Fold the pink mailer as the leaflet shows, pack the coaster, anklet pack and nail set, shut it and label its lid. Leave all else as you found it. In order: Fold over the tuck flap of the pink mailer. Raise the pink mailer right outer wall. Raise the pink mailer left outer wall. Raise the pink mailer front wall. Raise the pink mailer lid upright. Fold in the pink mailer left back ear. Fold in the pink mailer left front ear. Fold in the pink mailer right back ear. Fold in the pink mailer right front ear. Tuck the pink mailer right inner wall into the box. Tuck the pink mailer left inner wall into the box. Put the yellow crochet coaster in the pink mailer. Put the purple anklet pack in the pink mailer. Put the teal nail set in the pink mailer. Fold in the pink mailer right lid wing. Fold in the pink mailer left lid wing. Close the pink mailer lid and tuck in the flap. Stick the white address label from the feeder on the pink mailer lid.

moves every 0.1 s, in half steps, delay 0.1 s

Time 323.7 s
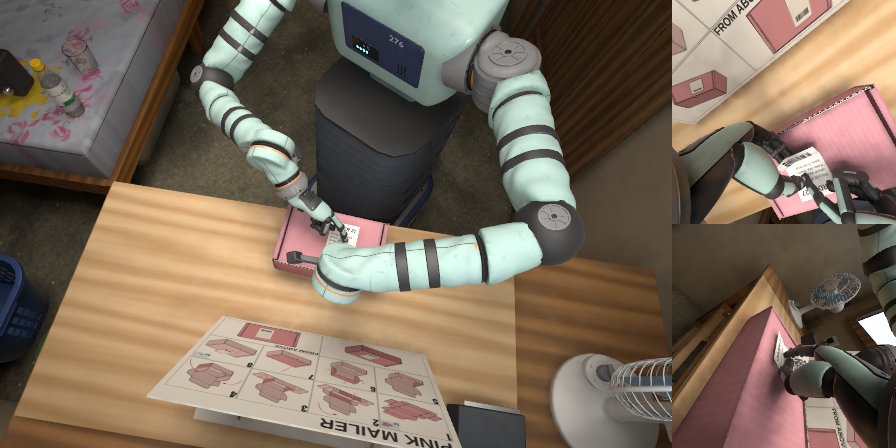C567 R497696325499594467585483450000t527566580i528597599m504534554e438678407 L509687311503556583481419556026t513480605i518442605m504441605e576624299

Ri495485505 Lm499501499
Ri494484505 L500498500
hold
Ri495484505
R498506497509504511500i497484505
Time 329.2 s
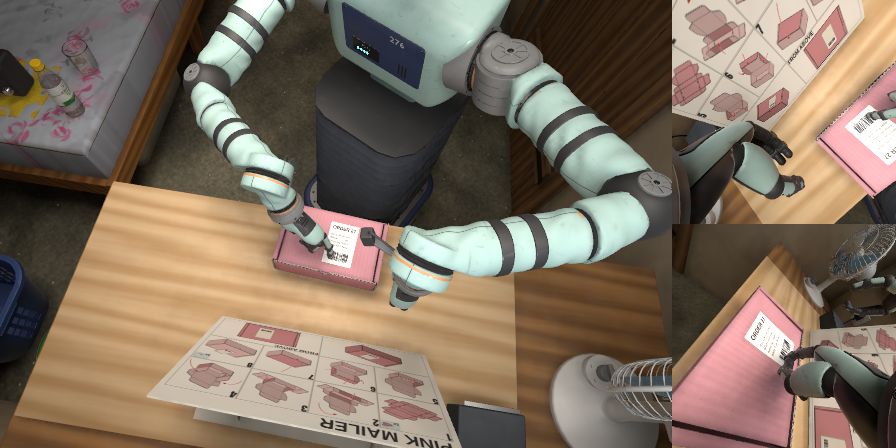C567 R491692318484599495583510445000t527566580i521595601m504534554e440661392 L534667295520577561509437577025t513480605i518442605m504441605e600612305

R500506528i499490503
R502506529
R505506529i503489503
R505506529
R505508529i505490503e498510507
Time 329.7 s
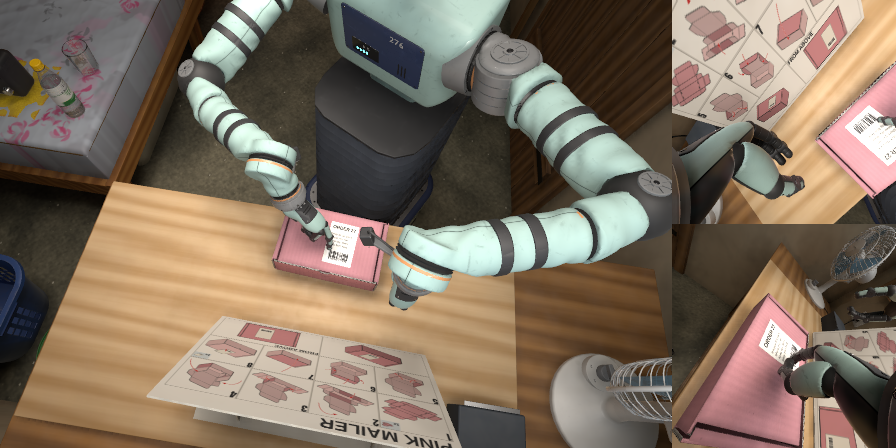C567 R492692324484598494582510444000t527566580i517593601m504534554e437662395 L534667295520577561509437577025t513480605i518442605m504441605e600612305

R505508529i506490503
R505508529i507490503
R505508529
R505510529i508489503
R505510529
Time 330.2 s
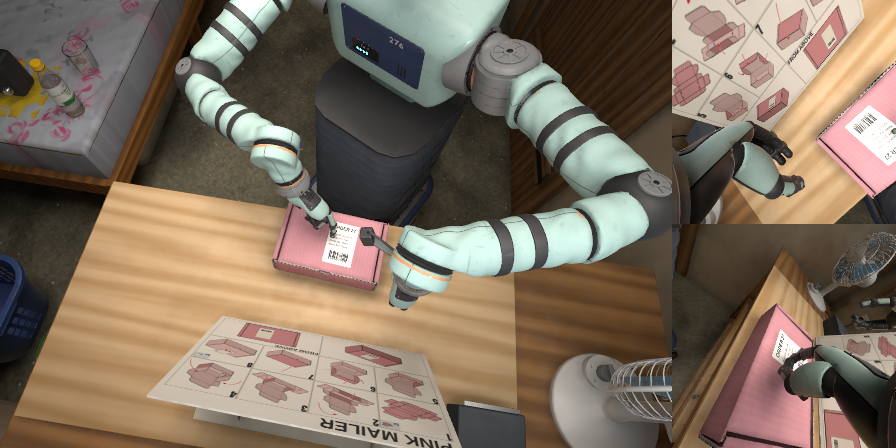C567 R494692330484599494582510444000t527566580i519592602m504534554e435664398 L534667295520577561509437577025t513480605i518442605m504441605e600612305

R509510524i507490503
R512512518i507490503
R516512510i508491503
R519512505
R522514503i509494502
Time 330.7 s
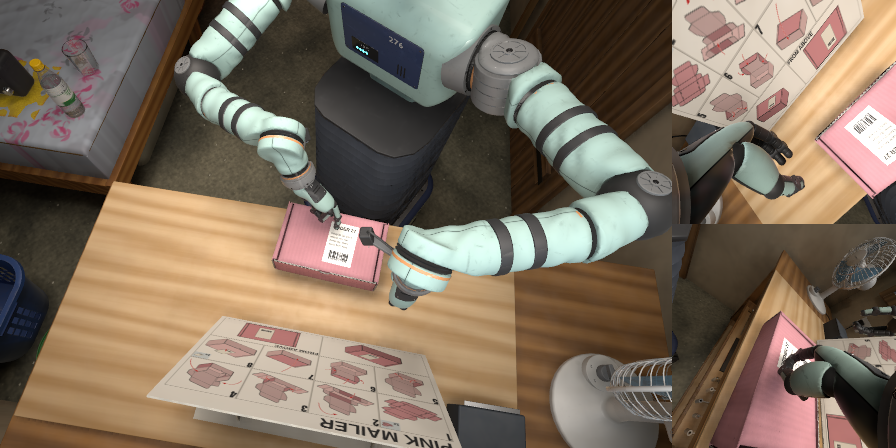C567 R496691333485599494582509443000t527566580i520587603m504534554e435664399 L533667295520577561509437577025t513480605i518442605m504441605e600612305

R522516503i509495501
R524516501i511497501
R523516500i511499500
R522518498i511503499
R520520497i511507498
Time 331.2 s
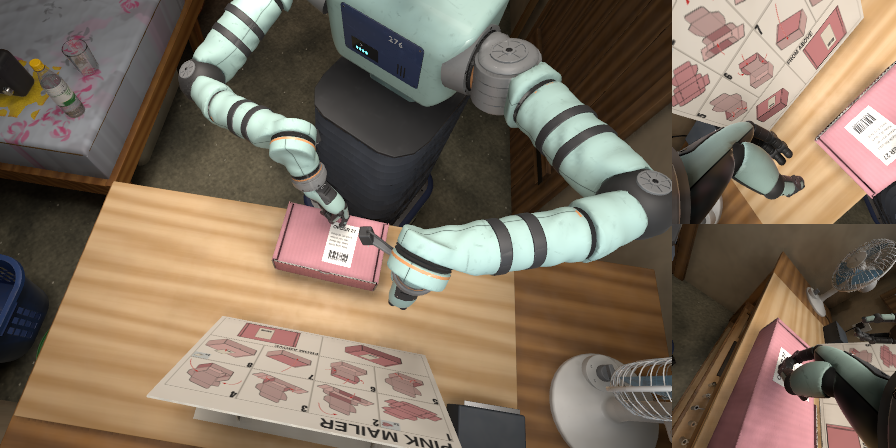C567 R502691332485599494582509443000t527566580i523575606m504534554e438663395 L533667295520577561509437577025t513480605i518442605m504441605e600612305

R514520492i510512497
R504520486i510516497
R499520480t500501499i509520497 L502498499
R497520477i508526495
R494520474502500506500i505529493
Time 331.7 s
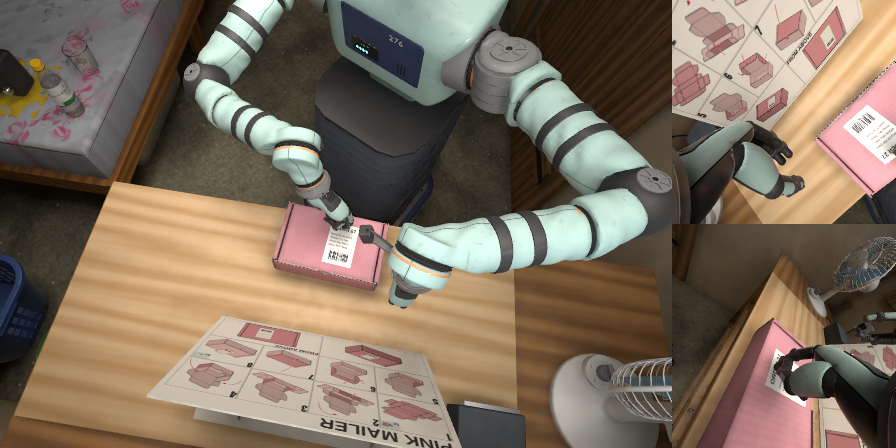C567 R503691328485599495583510445000t528564581i530571606m504534554e440662392 L533666296520577561509437577025t513480605i518442605m504441605e600612305

R494520474i502527492
R494516474i497517494
R494508477i495509496
R495504478i494506498
R494500479
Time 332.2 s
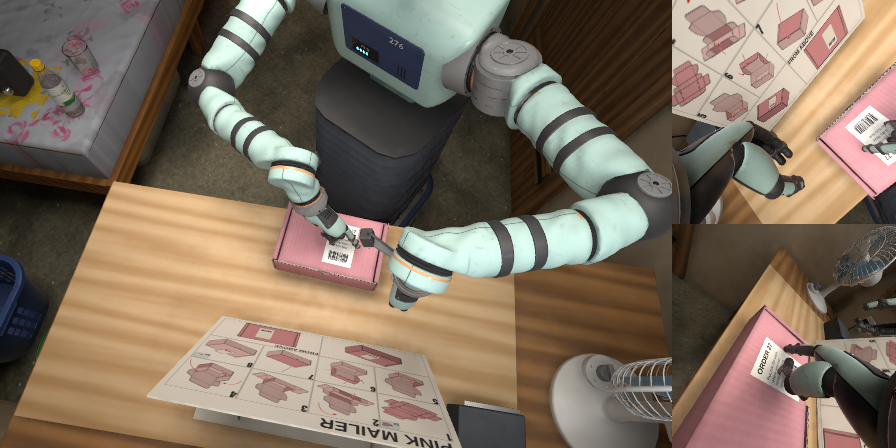C567 R501693321484599496583511445000t527566580i534604595m504534554e443662390 L534667295520577561509437577025t513480605i518442605m504441605e600612305

R493500478i494498502
R491500479
R489500483i495495503
R486500488i495494504
R482500497i494493504
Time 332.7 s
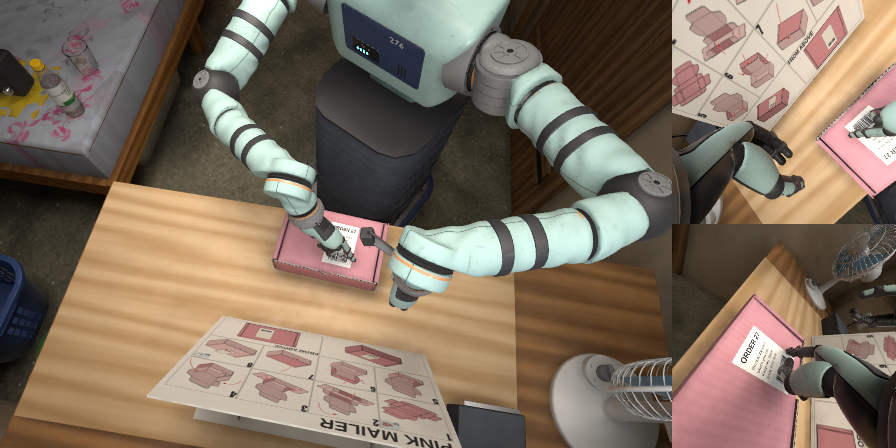C567 R499693315483599496583512445000t527566580i529603597m504534554e446661387 L534667295520577561509437577025t513480605i518442605m504441605e600612305

R480500503i494493503
R483492508i496493502
R487480513i497492502e494496502
R479464519
R464450526i501498500
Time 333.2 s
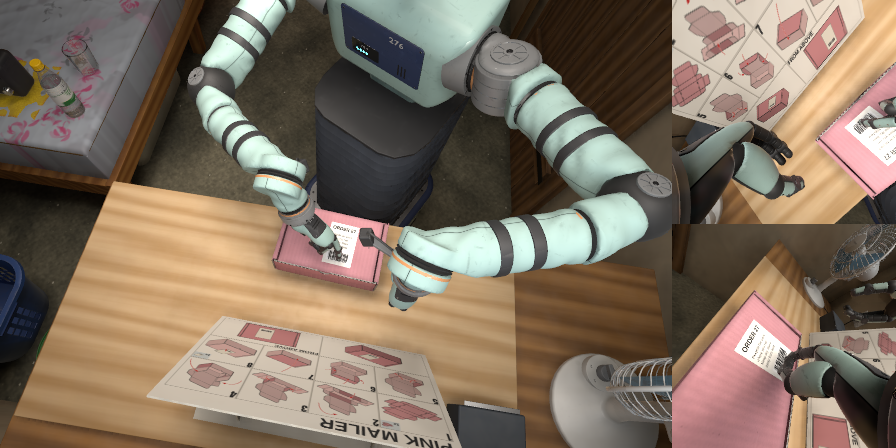C567 R495690317483598496582512445000t527566580i522593601m504534554e444660389 L533667295520577561509436577025t513480605i518442605m504441605e600612305

R449440535i502500501
R437434540
R443442535i502500500
R462458526i501500500
R481478515
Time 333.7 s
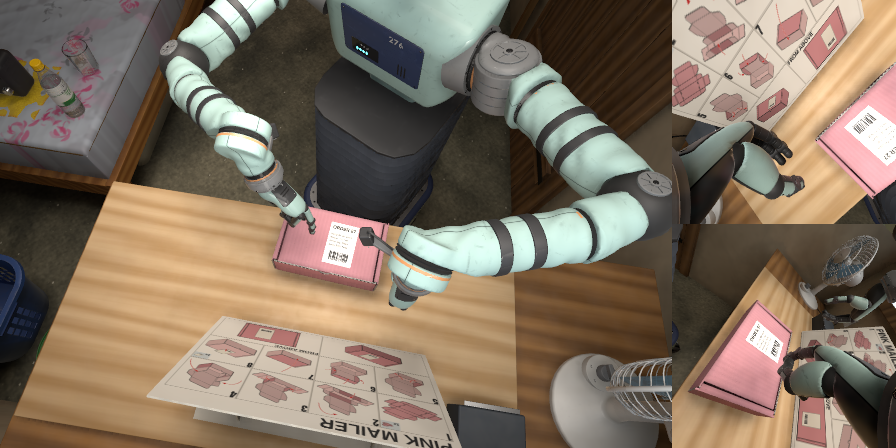C567 R481675325482598495582512445000t527566580i524592602m504534554e431651396 L533667295520577561509437577025t513480605i518442605m504441605e600612305

R494492505
R500496503
hold
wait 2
L499496506
R498498504 L499494506
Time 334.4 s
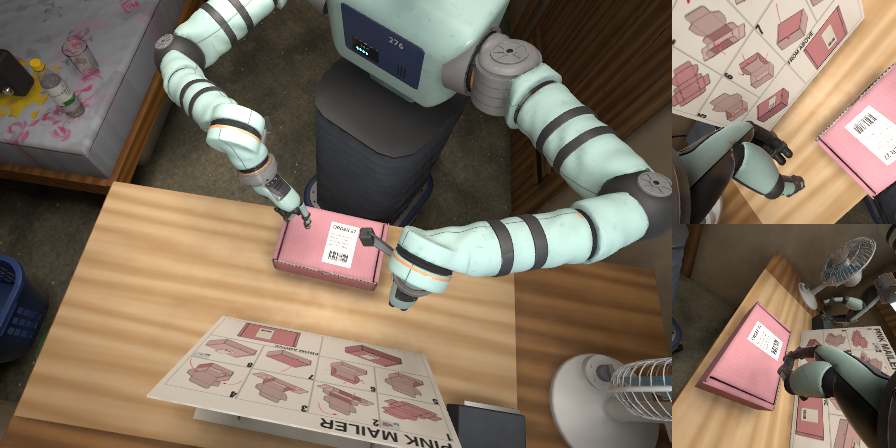C567 R480674326482598496582513445000t527566580i524593602m504534554e430650397 L534667295520577561509437577025t513480605i518442605m504441605e600612305

hold
hold
hold
R477492513499502496500 L514486504t500505500i500495500m500496500
R450484524499502493500 L528470503t500510500i500490500m500490500
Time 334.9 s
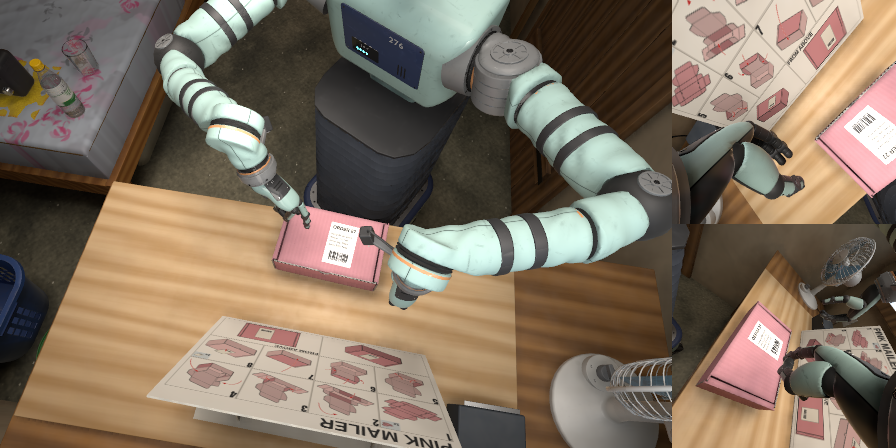C567 R478673327484599496582511444000t527566580i524593602m504534554e429650399 L535665295520577561509437577027t513480605i518441606m504441605e602611305

R426478536498502488500 L538458503t500515500i500485500m500485500
R407476544499504486500 L544452504t500518500i500483500m500482500
R398476545499506483500e462508568 L537460504t500519500i500482500m500482500
R395474545499506483500e468506566 L525470503t500518498i500484498m500483499
R398474545500504484500 L514484502
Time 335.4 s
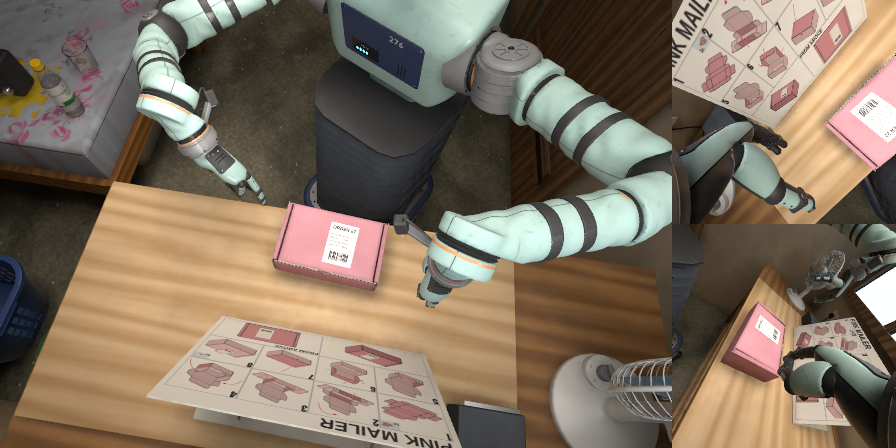C567 R456668336496600495581500441000t527566580i524593602m504534554e419651413 L544656296519577561509437577072t512502605i518418606m504419606e609608309

R406476542500504484500
R425482534501504489500 Lm500498500
R447486524501502492500
R474490513
R494496505
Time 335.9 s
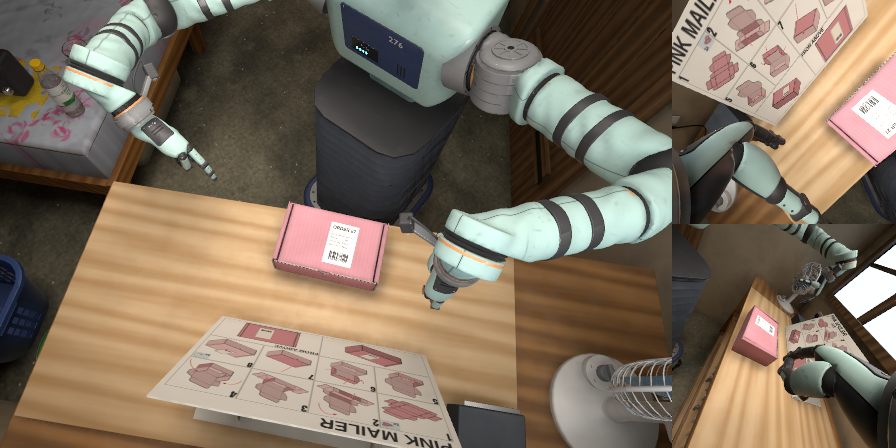C567 R436663345507600494579491439000t527566580i524593602m504534554e413649427 L545655296520577561509437577081t512511603i518415605m504410605e611608310

hold
hold
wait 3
L501496502
R503498500
hold
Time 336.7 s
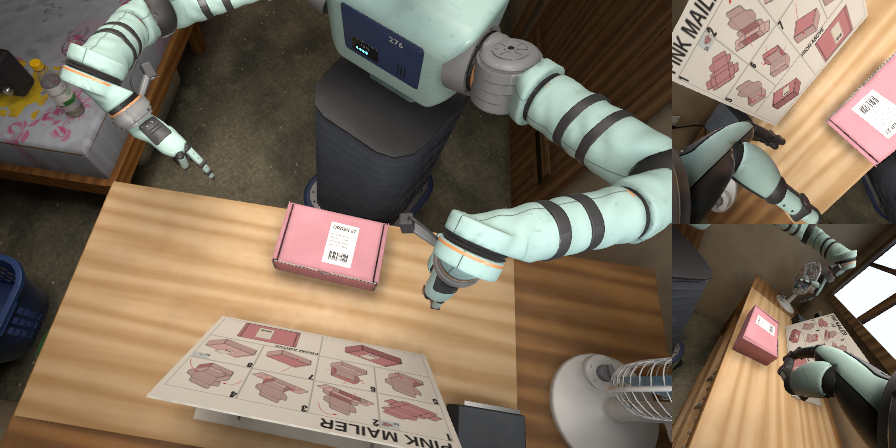C567 R436663345507600495579491439000t527566580i524593602m504534554e414649427 L545655296520577561509437577081t512511603i518415605m504410605e611608310

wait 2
Rt500498501
Rt499487513i498499501m500498510
Rt495464525i496498502m500508534
Rt491442524i494497502m499535548
Rt488438513m499555541
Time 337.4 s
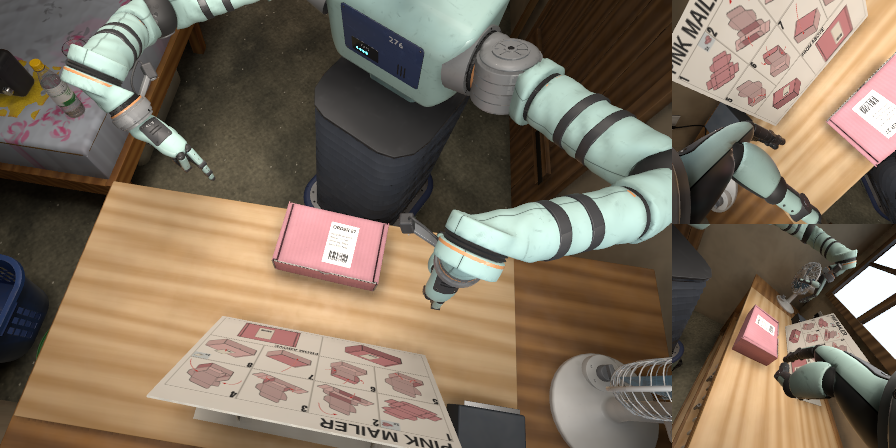C567 R436664345507600495579491439000t527555591i523592603m504532565e414649426 L545655296520577561509437577081t512511603i518415605m504410605e611608310

Rt489454502m499549520
Rt493474497m499527504
Rt496489497m500511499
hold
hold
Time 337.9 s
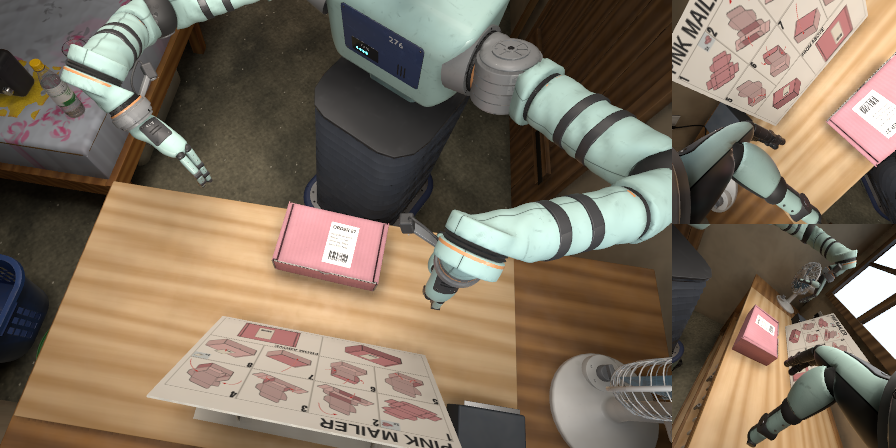C567 R436664345507600495579491439081t513491604i518590604m503588606e414649426 L545655296520577561509437577081t512511603i518415605m504410605e611608310

hold
Rt500499500m500501500
hold
hold
hold
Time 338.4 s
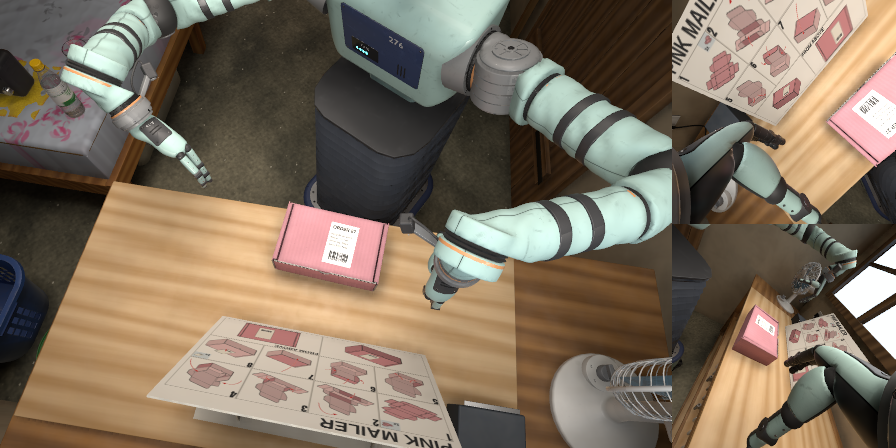C567 R436664345507600495579491439081t512489603i518590604m504590605e414649426 L545655296520577561509437577081t512511603i518415605m504410605e611608310

hold
hold
hold
hold
hold
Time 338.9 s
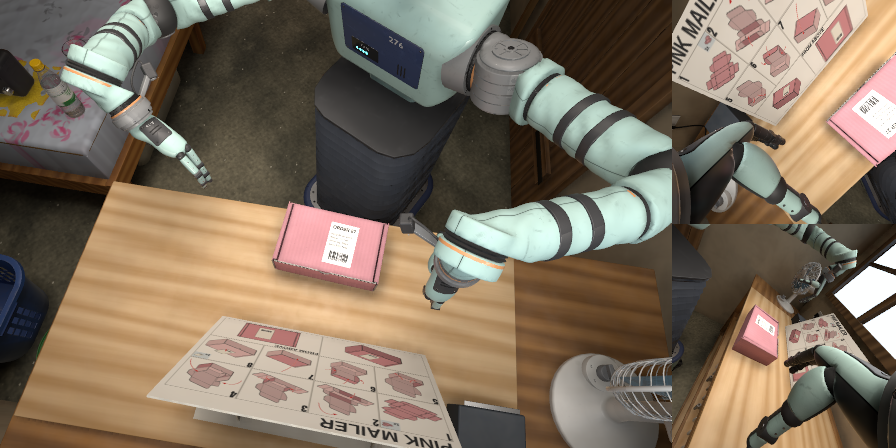C567 R436664345507600495579491439081t512489603i518590604m504590605e414649426 L545655296520577561509437577081t512511603i518415605m504410605e611608310

done
